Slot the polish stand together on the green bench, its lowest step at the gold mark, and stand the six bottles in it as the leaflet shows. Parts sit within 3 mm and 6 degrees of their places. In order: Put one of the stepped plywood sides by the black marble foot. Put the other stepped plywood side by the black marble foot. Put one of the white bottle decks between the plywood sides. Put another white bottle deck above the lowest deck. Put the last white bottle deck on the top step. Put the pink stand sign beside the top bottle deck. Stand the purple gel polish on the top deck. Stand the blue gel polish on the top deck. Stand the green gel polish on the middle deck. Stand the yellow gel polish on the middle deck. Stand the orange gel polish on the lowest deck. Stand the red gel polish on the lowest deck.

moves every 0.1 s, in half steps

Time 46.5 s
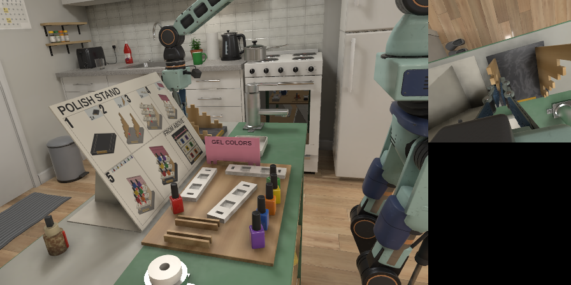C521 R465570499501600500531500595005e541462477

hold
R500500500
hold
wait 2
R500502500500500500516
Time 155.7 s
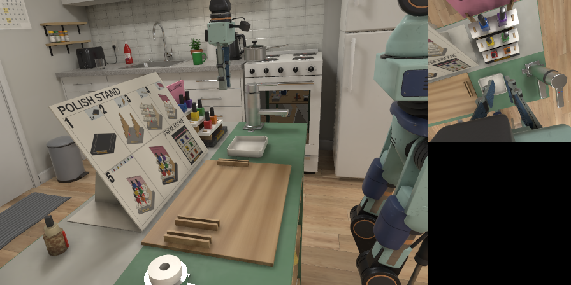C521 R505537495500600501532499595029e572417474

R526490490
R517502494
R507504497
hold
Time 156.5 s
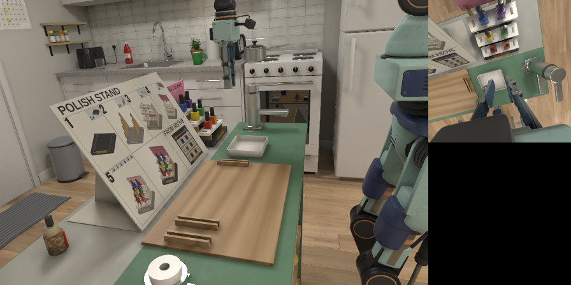C521 R508537494501600501532499595029e574414473

hold
hold
hold
hold
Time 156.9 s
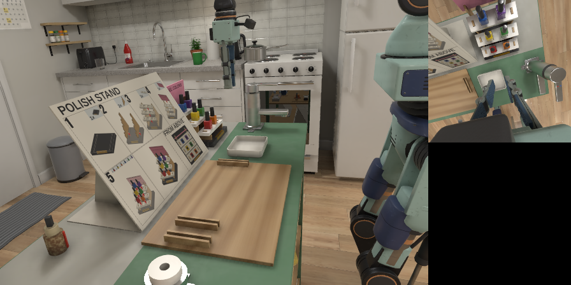C521 R508537494501600501532499595029e574414473

done
